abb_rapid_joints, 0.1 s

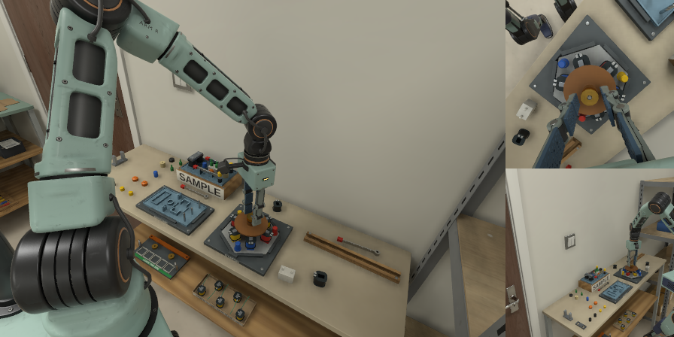R joints -66 39 -61 121 47 49 166, 421 116 940, 0 0 -100, 17 99 0, 40. Torso joints 386. Base. Camera 58 -297 1467, 54 63 -56, 78 -62 6
MoveAbsJ [-66.0,38.7,-61.3,120.6,46.8,48.8,166.1], vmax, fine, tool0;
g_MoveTo 40.0;
Set_torso [386.4];
Set_base [0.0,0.0,0.0];

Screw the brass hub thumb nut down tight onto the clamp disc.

MoveAbsJ [-63.0,35.8,-56.8,120.4,41.9,46.5,148.7], vmax, fine, tool0;
